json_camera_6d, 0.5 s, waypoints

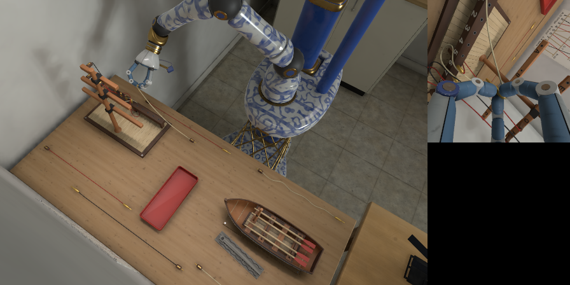R -298 -217 1188, -41 88 23, -25 13 -96, 7, tips 0 -12 131, 9 4 131, -11 4 131. Base. Camera 1152, 6 -47 -88
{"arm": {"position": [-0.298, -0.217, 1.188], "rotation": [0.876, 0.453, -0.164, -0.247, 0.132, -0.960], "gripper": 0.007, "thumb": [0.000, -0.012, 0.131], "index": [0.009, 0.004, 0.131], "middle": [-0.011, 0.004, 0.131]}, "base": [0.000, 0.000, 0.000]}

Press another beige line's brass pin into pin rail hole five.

{"arm": {"position": [-0.325, -0.181, 1.245], "rotation": [0.710, 0.637, -0.301, -0.333, -0.074, -0.940], "gripper": 0.000, "thumb": [0.000, -0.012, 0.132], "index": [0.002, 0.003, 0.127], "middle": [-0.005, 0.003, 0.127]}, "base": [0.000, 0.000, 0.000]}
